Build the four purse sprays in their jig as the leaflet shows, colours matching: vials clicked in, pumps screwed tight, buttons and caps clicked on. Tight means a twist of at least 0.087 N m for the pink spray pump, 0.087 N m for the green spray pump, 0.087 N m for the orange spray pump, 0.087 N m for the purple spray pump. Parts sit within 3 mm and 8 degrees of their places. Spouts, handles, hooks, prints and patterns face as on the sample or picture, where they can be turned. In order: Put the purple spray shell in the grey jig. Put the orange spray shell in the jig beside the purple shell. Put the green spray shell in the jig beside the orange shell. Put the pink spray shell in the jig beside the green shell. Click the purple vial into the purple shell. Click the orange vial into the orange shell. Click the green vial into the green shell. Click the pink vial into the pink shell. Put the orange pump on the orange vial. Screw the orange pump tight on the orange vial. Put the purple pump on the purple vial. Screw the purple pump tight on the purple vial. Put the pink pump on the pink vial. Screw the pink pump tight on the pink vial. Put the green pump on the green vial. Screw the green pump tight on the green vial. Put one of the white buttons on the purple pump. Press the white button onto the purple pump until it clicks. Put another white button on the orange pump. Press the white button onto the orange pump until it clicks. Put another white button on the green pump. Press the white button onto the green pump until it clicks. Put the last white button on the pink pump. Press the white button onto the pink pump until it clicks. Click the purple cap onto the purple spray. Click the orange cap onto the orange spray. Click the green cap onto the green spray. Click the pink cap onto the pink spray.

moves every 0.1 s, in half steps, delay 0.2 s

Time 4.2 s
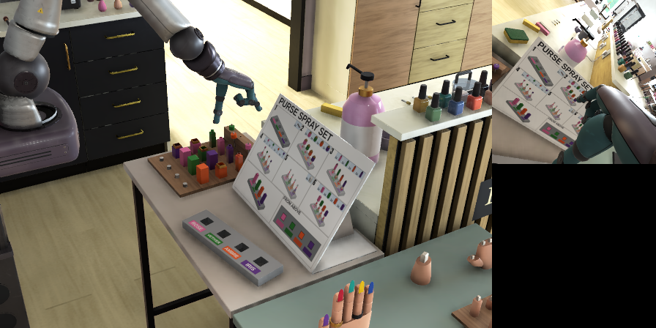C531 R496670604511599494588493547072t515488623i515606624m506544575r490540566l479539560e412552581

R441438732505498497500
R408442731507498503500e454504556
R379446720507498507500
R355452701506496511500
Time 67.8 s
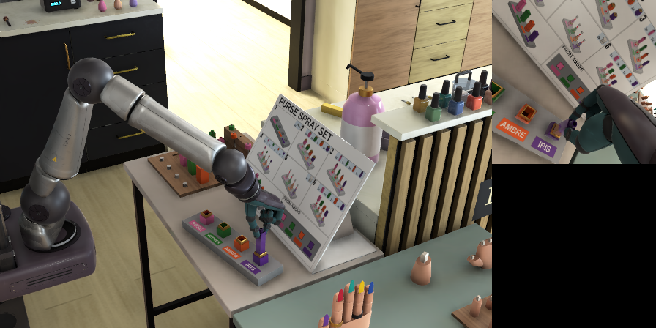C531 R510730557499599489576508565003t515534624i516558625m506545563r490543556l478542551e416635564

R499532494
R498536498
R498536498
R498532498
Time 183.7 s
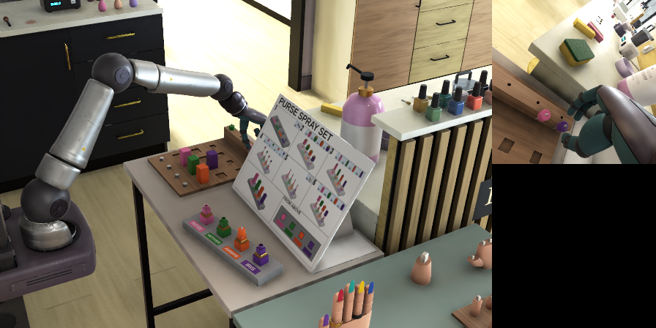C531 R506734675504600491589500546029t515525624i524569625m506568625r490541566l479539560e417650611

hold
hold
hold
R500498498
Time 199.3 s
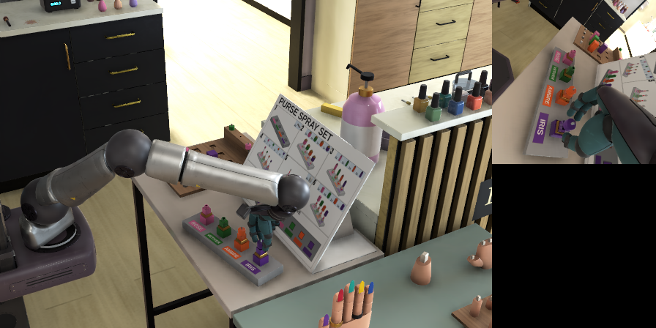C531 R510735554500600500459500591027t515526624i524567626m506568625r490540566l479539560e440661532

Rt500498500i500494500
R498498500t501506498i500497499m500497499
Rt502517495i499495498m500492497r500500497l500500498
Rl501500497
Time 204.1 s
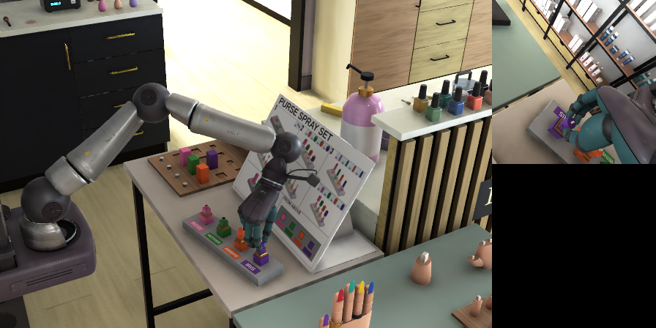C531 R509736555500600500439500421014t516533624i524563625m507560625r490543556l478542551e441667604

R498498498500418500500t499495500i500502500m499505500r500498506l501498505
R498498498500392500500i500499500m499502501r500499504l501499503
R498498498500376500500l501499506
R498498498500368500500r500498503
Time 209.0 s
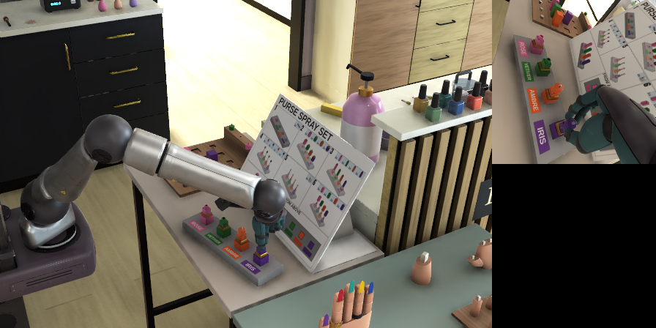C531 R510736554499600500515500599010t514534623i524560625m506560624r491541557l479541552e429651531

R495500497500628498500m500491496r500502499
R496498499500624498500
R496500499498614498500
R498498500498600498500
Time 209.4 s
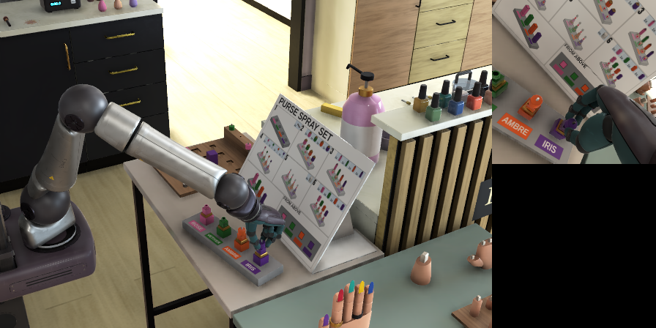C531 R510736554499600500578501562009t515535623i524559625m506559624r490542556l478542551e416638541

R498498500500588498500
R498498500500580498500e495494609
R498500500498578498500e502502610
R500500500498578500500e506510609
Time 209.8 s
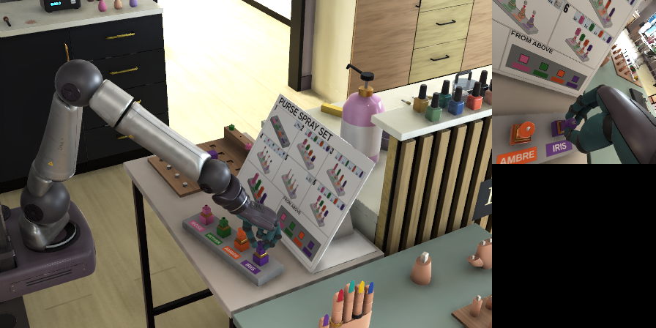C531 R509736554499600500600501506009t515535624i524559625m506559624r490543556l478542551e411633559

R500500500498578500500
R500500500498590500500e519532625
R498498500496606501500
R500498500496620501500
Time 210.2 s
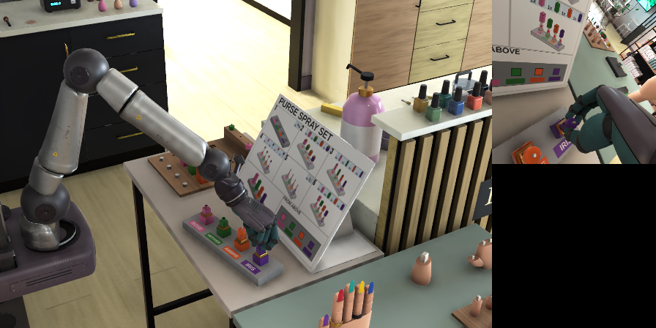C531 R509736554499600501593501463009t515535624i524559625m506559624r490543556l478542551e412634576

R500498500496628501500
R500498500496632501500
R498498502496634501500
R499498504498634502500
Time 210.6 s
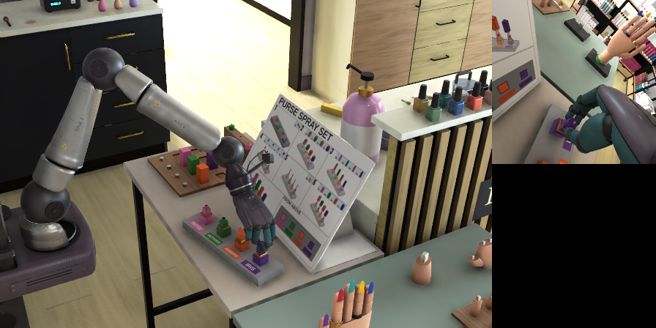C531 R509736554500600502553501415009t515535624i524560625m506559624r490543556l478542551e417643597

R499500504498632502500
R499502504500620502500
R498502502500600502500
R498500502500568502500
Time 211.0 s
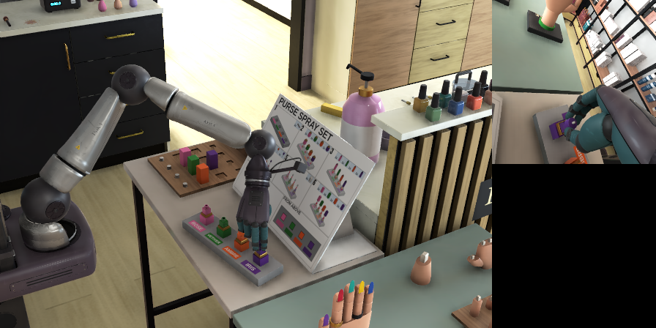C531 R509736554501600500479501402009t515535624i524560625m506559624r490543556l478542551e431658607

R498500500501538504500
Rt503519492i498488495m500494497
Rt503516494i498490496m500496498
Rm500495498
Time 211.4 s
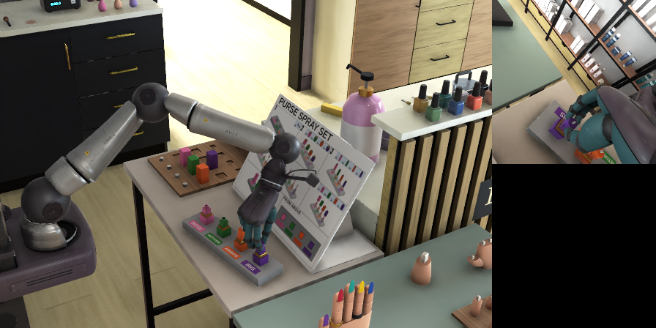C531 R509736555501600499438500421009t515535624i524560625m506559624r490543556l478542551e441667604

Rt503515495
hold
hold
hold
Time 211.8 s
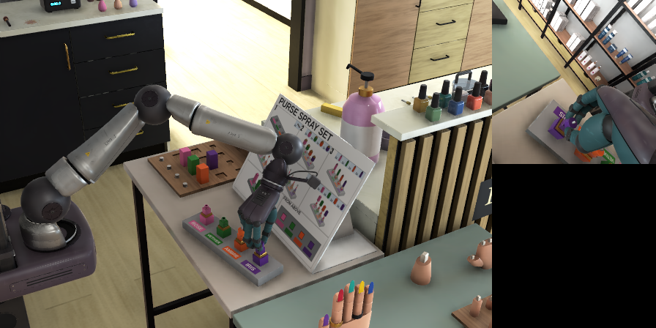C531 R509736555500600500436500423010t515535623i524560625m506560625r490543556l478542551e442668603

R500500498
hold
hold
hold
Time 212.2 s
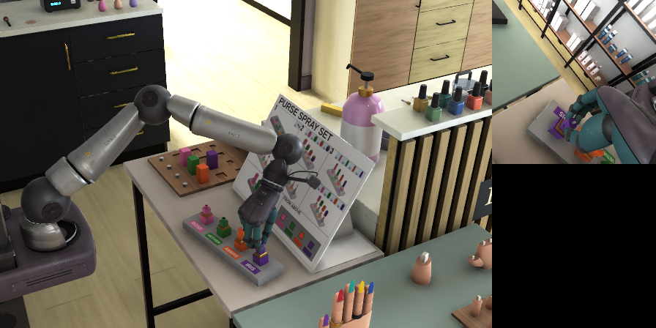C531 R509736555500600500437500423010t515535624i524560625m506560625r490543556l478542551e442668603

R498498498500498498500t502511497i499492498m500496499
R498498498500494498500t500503499i500498499m500499499
R498498498500492500500t500499500i500501500m500501500
R498498498500488500500t500497500i499504500m500504500
R500498498502472500500t500495500i500505500m500506500
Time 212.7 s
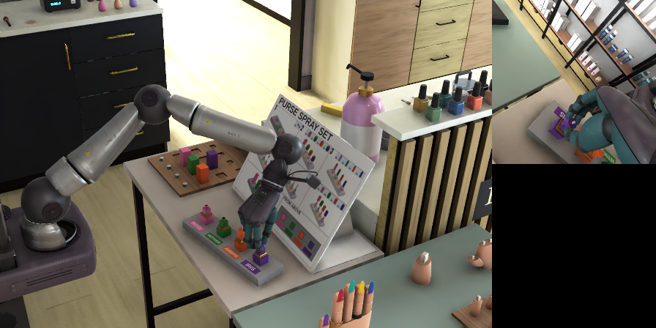C531 R509736555500600500438500422011t515534624i524560625m506560625r490543556l478542551e441668604

R500498498502450500500t500493500i500506500m500507500r500499502l500500503
R498498498500420500500t500495500i500504500m500504500r500498506l501498505
R498498498500396500500r500498504l501497504
R498498498500380500500r500498506l501498504
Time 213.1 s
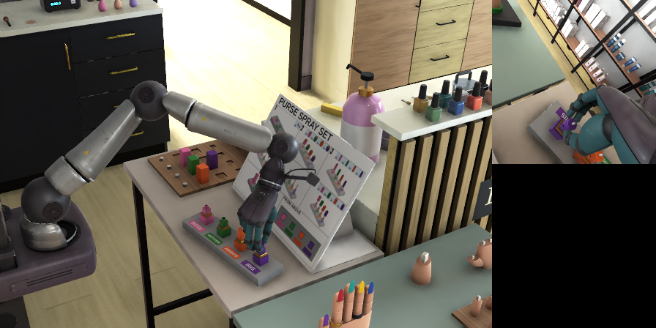C531 R510736555500600500449500414022t515529624i524566625m506566625r490543556l478542552e439665605

R498498498500372500500r500499505l500499504
R498498500500368498500l500500503
R498498500500368498500r500500502
R498498500500372498500r500500501
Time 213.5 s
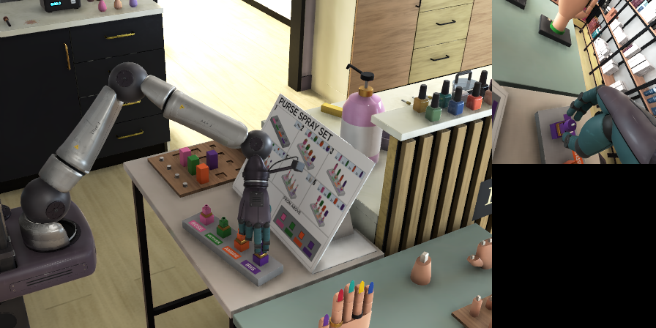C531 R510736554499600501509501400027t515526624i524568625m506568625r490540564l479539558e425652605

R498500498500376498500
R500498498500388498500
R500494498499402496500
R500492498501414496500e481472375
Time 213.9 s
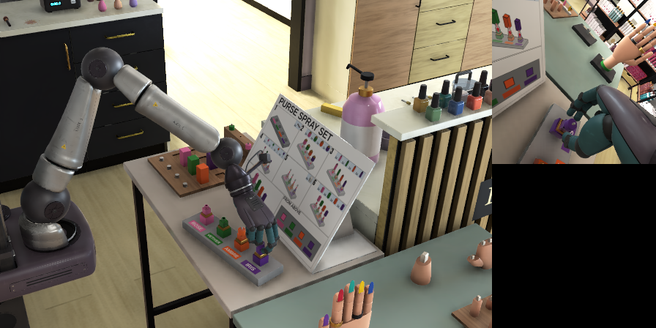C531 R509737554498600501573502432027t515526624i524568625m506568625r490540566l478539559e415639590

R500492498501418496500e487484382
R501494496502420498500e494494391
R501494496502420498500
R501494496502416498500
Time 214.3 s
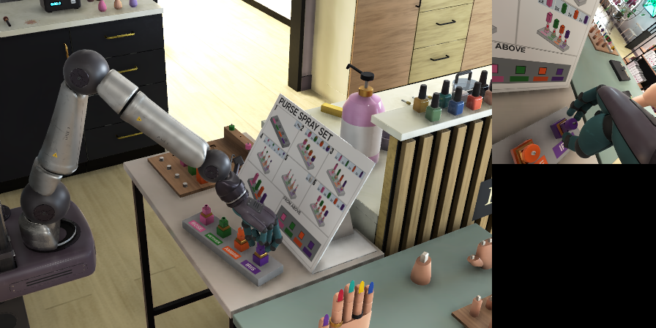C531 R509737555498600500598502479027t515526624i524568625m506568625r490540566l478539559e412633570

R502494498502404498500e512520387
R500494498504390497500
R502494498504378497500
R502494498506378499500
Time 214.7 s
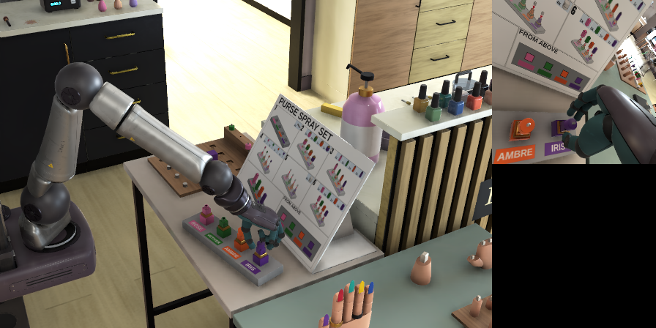C531 R509737554498600498596502526027t515526624i524568625m506568625r490540566l478539559e412634552

R499494496504392499500
R497496496504416499500
R497498496502448500500
R497498496
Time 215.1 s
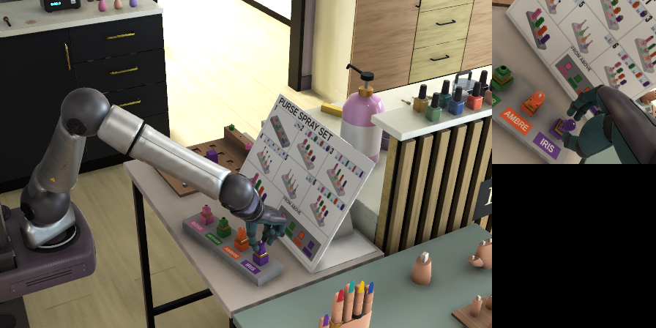C531 R510736554500600499559501580027t515526624i524568625m506568625r490540566l479539559e419642536

hold
hold
hold
hold
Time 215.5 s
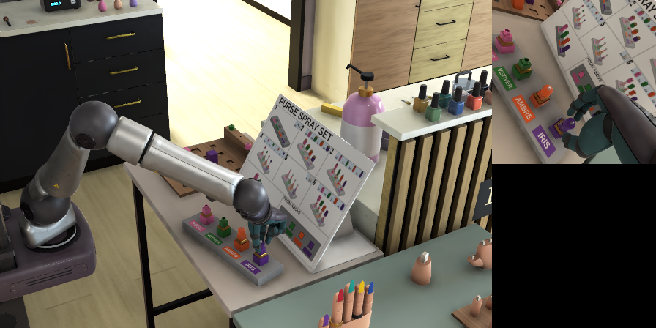C531 R510736554500600500540500592027t515526624i524568625m506568625r490540566l479539559e423646533

hold
hold
R496498503
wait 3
Ri500499500m500499500
Rt500510500i500490500m500490500
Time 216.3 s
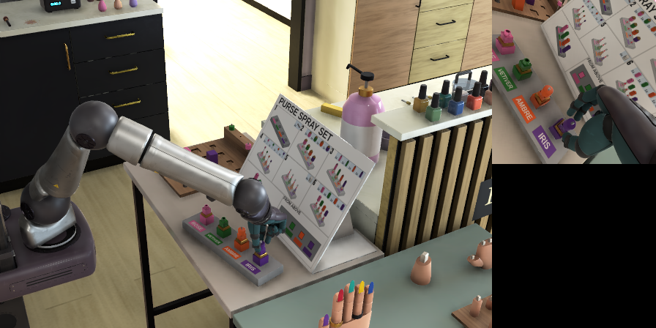C531 R510736554500600500540500592027t515526624i524568625m506568625r490540566l479539559e423646533

Rt501506499i499497499m500497499
R498500500t500503500i500496500m500496500
Ri500498500m500499500
Rt501510497i499492498m500493498r500500499l500500499
Rt502520493i498489496m499489495r500500497l501500497
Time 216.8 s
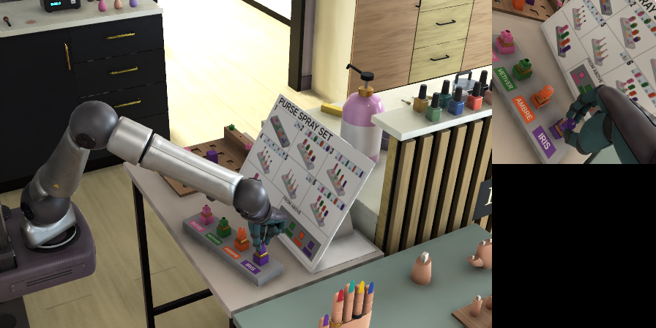C531 R510736554500600500540500592016t515532624i523563625m506563625r490540566l479539559e423646533

Rt503524491i498488496m499489495
Rr500500497
Ri498488496r500500497l501500498
Rm500489495l500500498
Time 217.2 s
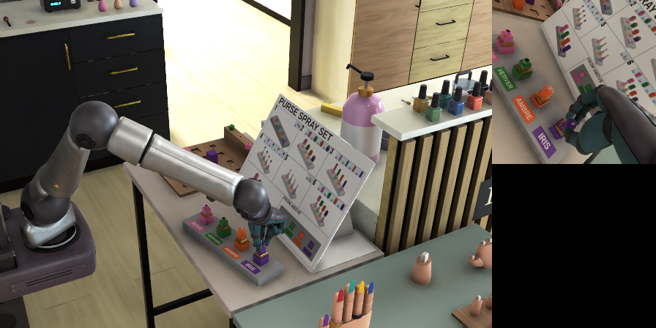C531 R510736554500600500540500592011t515534623i523560625m506559624r490540563l479539557e423646533

R498498500500504500500r500500497l500500498
R498500498500508500500l500500498
R498500498500522500500r500501497l500501498
R498500498500540500500
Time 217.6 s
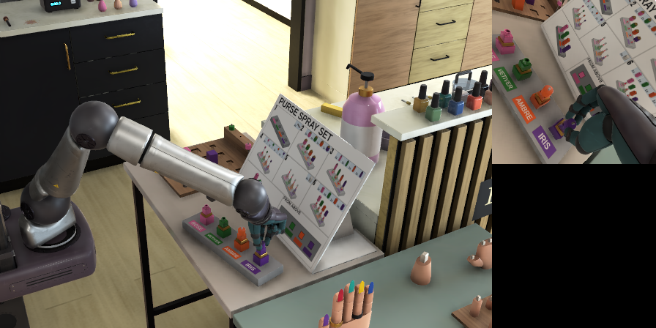C531 R510736554500600500540500592010t515534623i524560625m506559624r490540560l479539555e423646533

R496500501500568500500
R496502501500596500500t502522491r499501499l500501499
R496500501500612500500
R496502499500616498500
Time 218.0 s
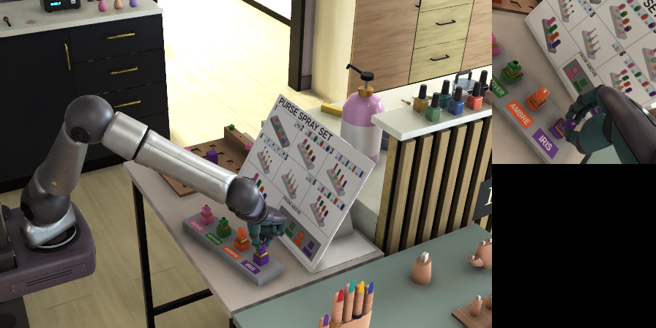C531 R510736554499600500558501582010t515534623i524560625m506559624r490541558l479540553e420643536

R496502499500612498500r500501499l500501499
R496500501500600498500
R496500501500590498500
R498500500500582500500e496494611
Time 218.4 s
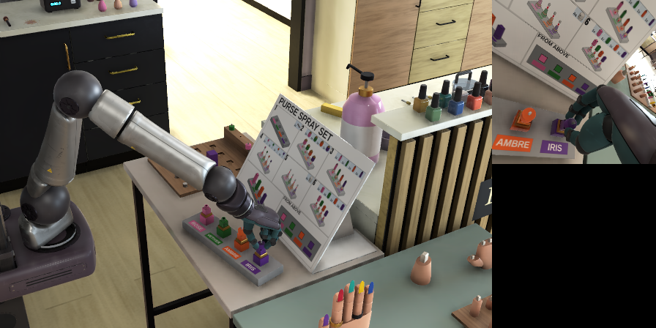C531 R509736554499600500595501532010t515535623i524560625m506559624r490542557l478541552e412635550

R498500500500580500500e502502610
R498500500498578500500e505510607
R498500500498578500500
R498500500498576500500
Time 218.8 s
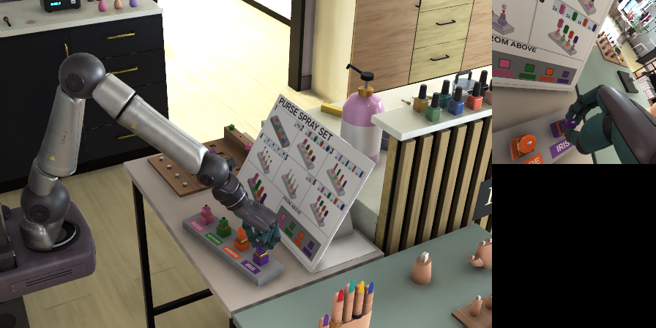C531 R509736554499600501599501483010t514535623i524560625m506559624r490542556l478542551e411633568

R498500500498572500500
R498500500496566501500
R498500500496560501500e519534576
R498500500498556500500
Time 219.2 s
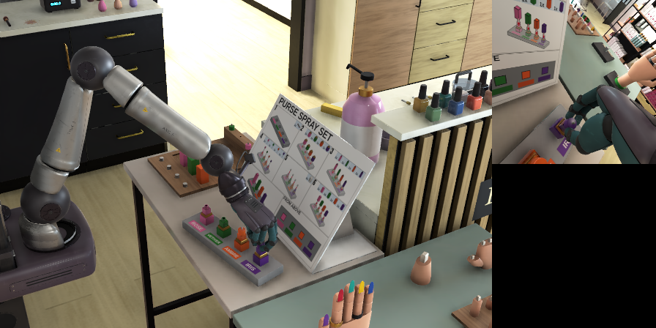C531 R509736554500600502582501443010t514535623i524560625m506559624r490542556l478542551e413636585

R498500498498554500500
R498500500498554500500
R500500500498552500500
R500500500500552500500t505521492i498488495r500501500
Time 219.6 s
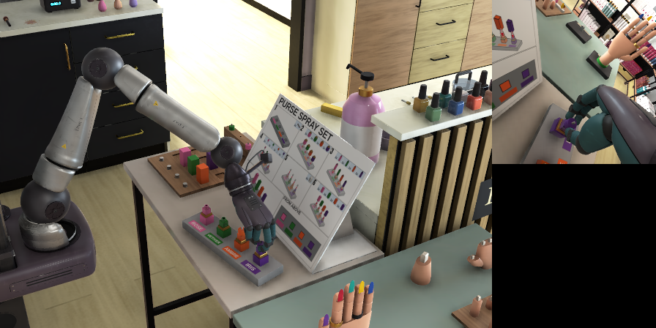C531 R509736555500600501559501420010t514535623i524560625m506559624r490542556l478542551e416641596

R498500500500552500500
R498500498500552500500
R498500498500552502500t508521492
R498500500500540502500
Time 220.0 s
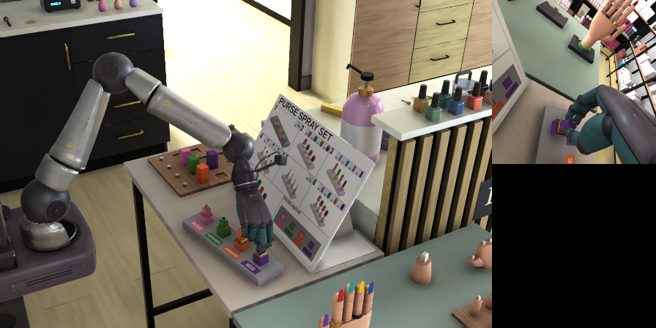C531 R509736555500600500533500406009t511535623i524559625m506560625r490543556l478542551e420647603

R498500498500524500500
Rt510521492
R498500498500504500500
hold
